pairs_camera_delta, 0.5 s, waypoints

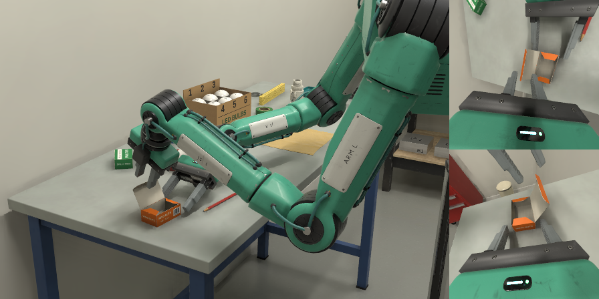R -118 123 1396, -52 72 -46, -79 -21 57, 70. L -178 62 1332, -26 67 70, 70 63 -34, 30. Base. Camera 631, 0 -94 -35

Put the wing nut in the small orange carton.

R: position x=+10 y=-93 z=+21 rotation rx=+11.8 ry=-8.3 rz=-5.4 grip=-4 | L: position x=+30 y=+31 z=-96 rotation rx=+0.1 ry=+0.1 rz=-0.1 | base forward=+0 left=+0 turn_left=+0.0
